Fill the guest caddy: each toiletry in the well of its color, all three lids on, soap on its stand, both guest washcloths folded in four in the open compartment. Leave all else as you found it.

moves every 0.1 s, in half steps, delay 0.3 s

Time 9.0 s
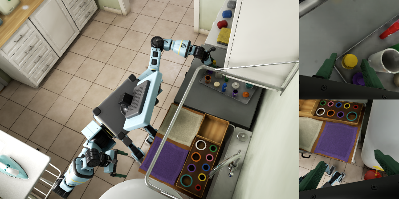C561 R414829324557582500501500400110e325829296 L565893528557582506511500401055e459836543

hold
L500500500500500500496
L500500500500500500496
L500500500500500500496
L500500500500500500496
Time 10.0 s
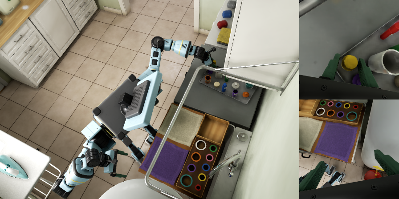C561 R414829324557582500501500400110e325829296 L565893528557582506511500401041e460836543

L500500500500500500496
L500500500500500500496
L500500500500500500496
L500500500500500500496
hold
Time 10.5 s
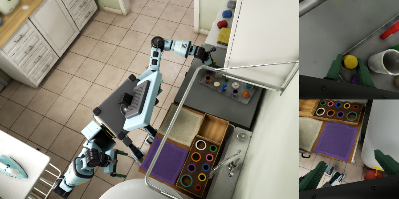C561 R414829324557582500501500400110e325829296 L565893528557582506511500401031e460836543

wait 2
L500486500
L500470500
L498454500
L498440498e494490499
L497426490e494490499
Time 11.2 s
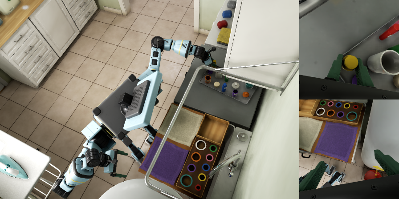C561 R414829324557582500501500400110e325829296 L565892528557582506511500401029e459836543

L495420477
L483432452500506500500
L474450427500512500500
L468466408500514500500
L467480400498512500500e506496499
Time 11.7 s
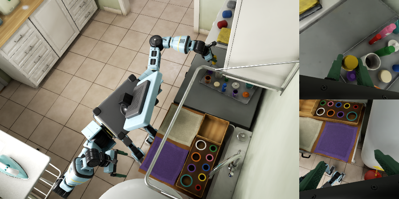C561 R414829324557582500501500400110e326829296 L564873525557582506510500401029e458832542

L469488398498512500500e516500498
L472492396500512500500e527496495
L472496394500512500500e537494492
L474496394498512500500e548496489
L474498394498510500500e558500488
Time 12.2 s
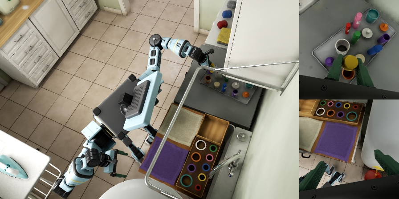C561 R414829324557582500501500400110e326829296 L555866499558582499499500400029e459829542

L474500394500510500500e571504482
L476500395500510500500
L476500395500510502500
L476500395500510502500
L474502394498510500500
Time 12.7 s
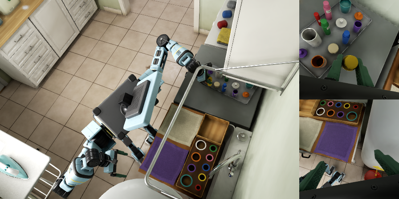C561 R414829324557582500501500400110e325829296 L549865473558582494490500401029e473828539

L474502394498510500500
L474500394500510500500
L474500394500510500500
L474500392500510500500e603568373
L474500392500510500500e584552367
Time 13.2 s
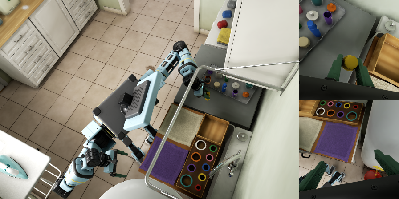C561 R414829324557582500501500400110e326829296 L542865444556582489480500402029e501835525

L474500392500510500500e563524370
L472502394500510500500e546498382
L474500394500512500500e532476395
L474500394500512500500e523466402
L474500394498510500500e515460405
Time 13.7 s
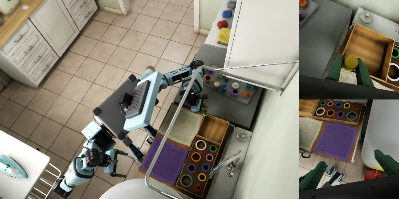C561 R414829324557582500501500400110e326829296 L535866415555582484472500404029e527850491

L476500395498510500500e506448410
L476502395500510500500e502448416
L478502395500510500500e494466409
L480504395498510500500e490486410
L480508395498508502500
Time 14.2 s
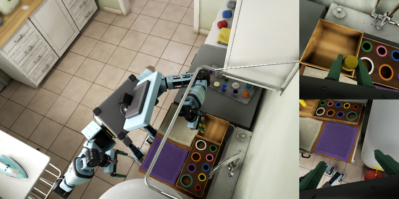C561 R414829324557582500501500400110e326829296 L528866386554582479463501407029e533840463

L482508395500506502500
L484510393500506500500
L484510393498508500500
L486510394498508500500e465502420
L488512396498508500500e460498423
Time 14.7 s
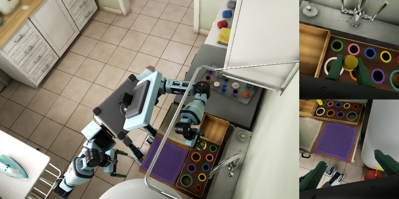C561 R414829324557582500501500400110e325829296 L523867354551582475456501410029e530836438

L487516398498508500500
L491522406
L496532427500504500500
L504536450
L507536473
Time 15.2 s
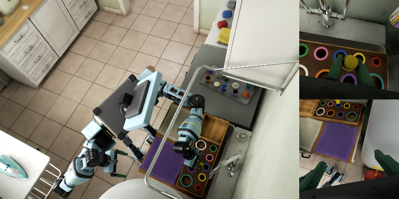C561 R414829324557582500501500400110e326829296 L519870328550582472451501413029e519836415

L505528489
L502516496
hold
hold
hold
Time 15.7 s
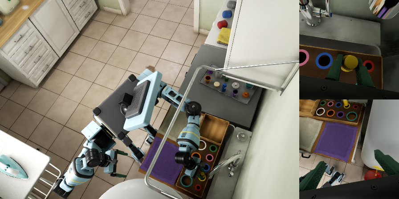C561 R414829324557582500501500400110e326829296 L520879316550582471449501414029e513841405

L502506498500500502500
L503512494500500504500
L502510496
hold
L500500500
hold
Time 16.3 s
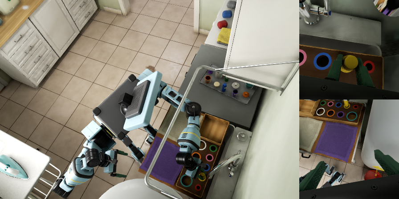C561 R414829324557582500501500400110e325829296 L520881315548583471449499414029e513842405

L498502500
L500506500
L500512500
L500514500
L500514500
L500514500
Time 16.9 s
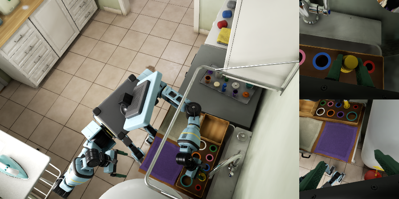C561 R414829324557582500501500400110e325829296 L520882315548583471449499414029e513843405

L500514500
L500514500
L500512500
L500508500
hold
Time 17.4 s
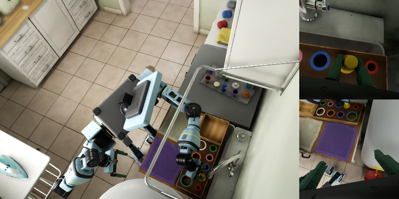C561 R414829324557582500501500400110e325829296 L520886315548583471449499414029e513845405

hold
L500502500500500500516
hold
hold
hold
L498496502
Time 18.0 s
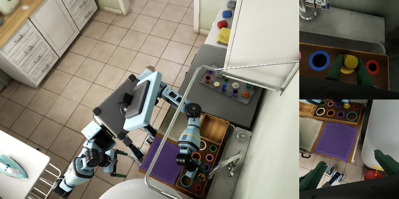C561 R414829324557582500501500400110e325829296 L520887315549582471449499414033e513846405

L494488503
L489478505
L487470509
L485468510
L483466510
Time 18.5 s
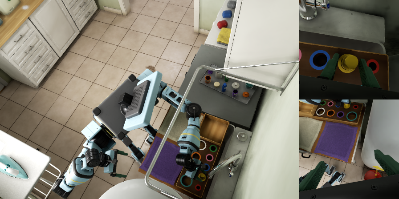C561 R414829324557582500501500400110e325829296 L519886315548582471449499414045e513845405

L485470510
L489478507
L496486504
hold
hold
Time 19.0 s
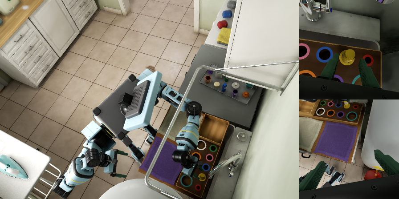C561 R414829324557582500501500400110e325829296 L515878317549582471449499414045e513842406

hold
L501498512
L503494527500498500500
L505490545500496500500
L505486559500494500500
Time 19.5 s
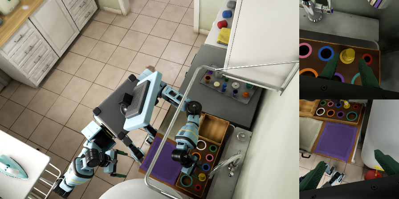C561 R414829324557582500501500400110e325829296 L515876318549582471449499414045e513841406

L507482577500494500500e538488557
L510480590500492500503
L513480598500492500500
L515480602500492500500e537482581
L518484605500492500500e532464588
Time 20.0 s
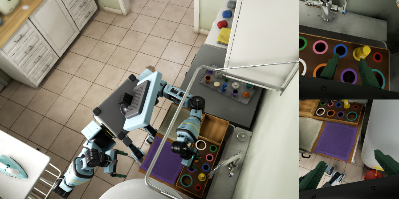C561 R414829324557582501501500400110e325829296 L516873332550582472452499412045e521840416

L520486605502492500500e529464596
L524490605502490502500e522482591
L526494604502490502500e517496595
L530498604502490500503
L532498604500490500500
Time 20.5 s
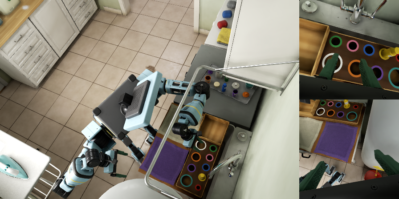C561 R414829324557582501501500400110e326829296 L520868360552582475458499409048e530834439

L533500602500490500500
L535502601502492500500
L535504601502492500500e481506611
L535502603502490500500
L535502603500490500500
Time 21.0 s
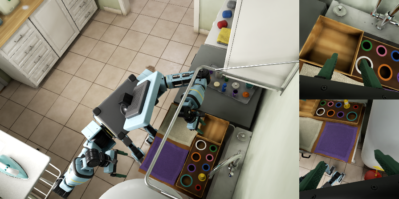C561 R414829324557582501501500400110e325829296 L527867385554582480466499406051e533835467

L535504601500492500503
L537504601502492500500
L537502601502492500500
L537506601500490498500
L539508599500490498500
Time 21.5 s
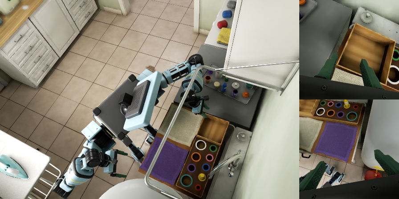C561 R414829324557582501501500400110e326829296 L536868413555582484474499403051e524839498

L543510598500490500500
L547514596500490500500e428516566
L550522592502492500500e434518553
L552526588502492500500e441514542
L555532581500492500500e450510533
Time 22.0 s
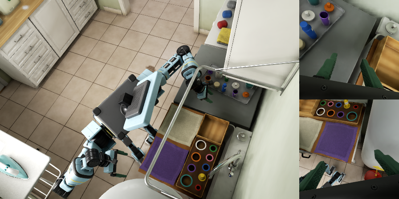C561 R414829324557582501501500400110e326829296 L548870443556582490483499401054e505843523

L554534573500492498500
L548530560500494498500
L539524547500494500500
L528518533
L520512522502498500500
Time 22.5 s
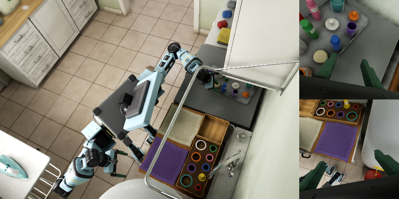C561 R414829324557582500501500400110e326829296 L562877467557582494490500400054e489846534

L509506511
hold
L500500500
hold
hold
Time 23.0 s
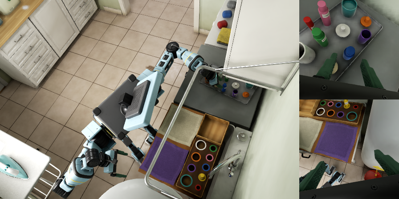C561 R414829324557582500501500400110e326829296 L569882475557582496493500400054e487846535

L504508498
L510516497
L518524498
L522532499e513504493
L522534499e513506493
L522532499
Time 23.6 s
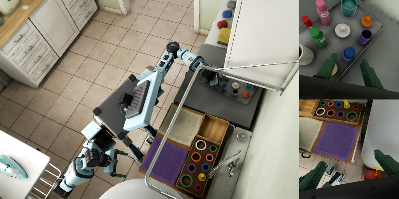C561 R414829324557582500501500400110e326829296 L571884475557582496493500400054e488846534

L518526498
L512518499
L506510501
hold
hold
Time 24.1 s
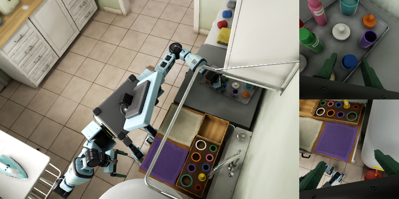C561 R414829324557582500501500400110e326829296 L576892474557582496493500400054e491846532

L500500500500500500496
hold
L500500500500500500496
hold
L500498500500500500496
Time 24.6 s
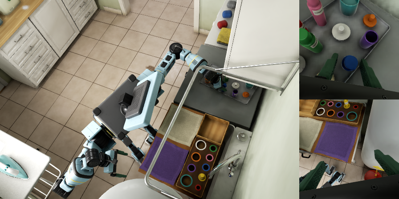C561 R414829324557582500501500400110e326829296 L577893474557582496493500400050e492846532

hold
L500500500500500500496
hold
L500500500500500500496
hold
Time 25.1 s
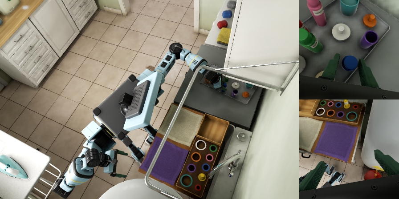C561 R414829324557582500501500400110e326829296 L577893474557582496493500400038e492846532

L500500500500500500496
hold
L500500500500500500496
hold
hold
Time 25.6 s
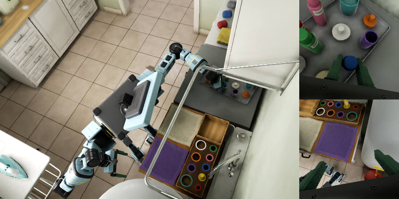C561 R414829324557582500501500400110e326829296 L577893474557582496493500400030e492846532

hold
L500488500
L500474500500500500506
L500456498
L500440498
L497428494
L490422483e515502492
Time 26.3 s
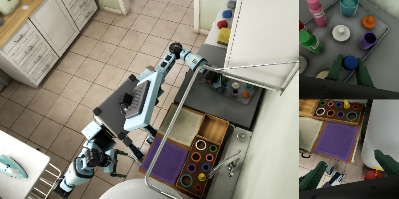C561 R414829324557582500501500400110e326829296 L577891474557582496493500400029e492846532

L474430459500504500500e522504486
L459446437500510500500
L451466422500512500500
L450482412500510500500
L452490406500508500500
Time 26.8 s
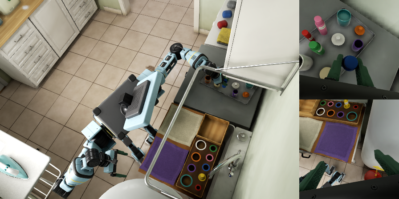C561 R414829324557582500501500400110e326829296 L574872470557582495492500400029e495846530

L457494404500510500500
L459496403498510502500
L459498401498510502500
L461498399500510500500
Re502500500 L465500399500508500500e557484422
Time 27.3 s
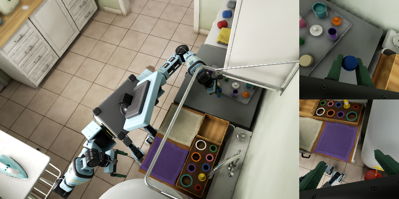C561 R414829324557582500501500400110e326829296 L562866449557582491483501401029e506843522

L465500399500508500500
L463498401500508500500
L463502401500510500500
L465500399498510500500
L465500399498508500500e531488401
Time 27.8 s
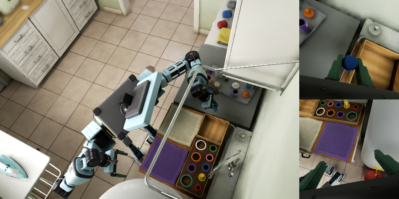C561 R414829324557582500501500400110e326829295 L552866421555582486475500403029e522839502

L465502399500508500500e523486400
L467502400500510500500e515486401
L467504400500510500500e508490398
L469504400498508500500e501492401
L471506400498506500500
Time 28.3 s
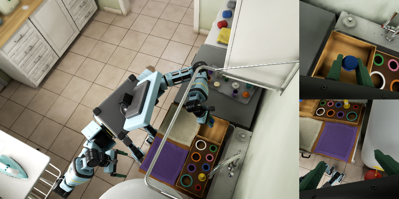C561 R414829324557582500501500400110e326829296 L541866391554582481467500406029e532836474

L473508398500506500500
L473510398500506500500
L477512399500506500500
L479514399498506500500e472502410
L481518403498506500500e469502418
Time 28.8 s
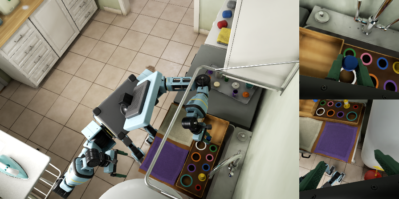C561 R414829324557582500501500400110e326829296 L533868363552582478460500408029e532835447

L484522414500506500500e468502428
L490530432e474510447
L497534453
L503536474
L505526489498502500500
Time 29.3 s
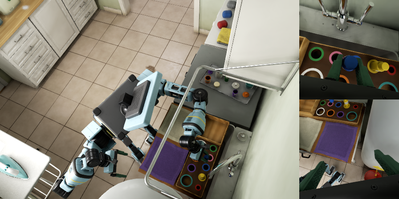C561 R414829324557582500501500400110e326829295 L528873337551583475456500410029e524836423

L502514496
hold
L500500500
hold
hold
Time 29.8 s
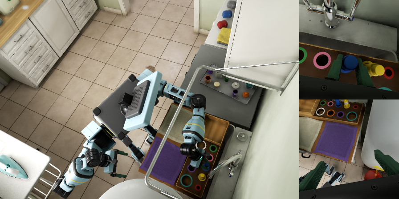C561 R414829324557582500501500400110e326829296 L528880329551582474455500411029e521840418

L500502502
L500502504500500498500
L500504504
L500506500
L500510500
L498514500
L500516500
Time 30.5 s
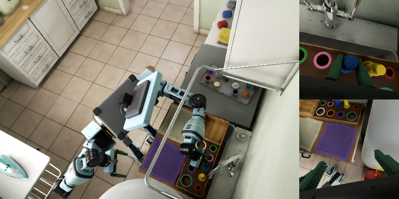C561 R414829324557582500501500400110e326829296 L528881330551582474455500411029e522840418

L500516500
L500516500
L500516500
L500512500
L500508500
